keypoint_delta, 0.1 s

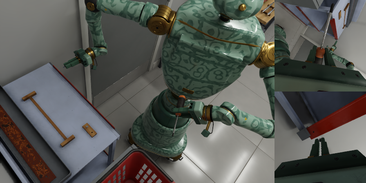R -244 897 761, -78 7 -63, 59 -27 -76, 8. L 295 802 466, -75 60 29, -59 -80 12, 26. Base. Camera 1838, 12 81 57, 99 -14 0

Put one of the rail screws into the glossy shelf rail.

R480534521516477476511492490 L500500500515520497485479503 B500500500
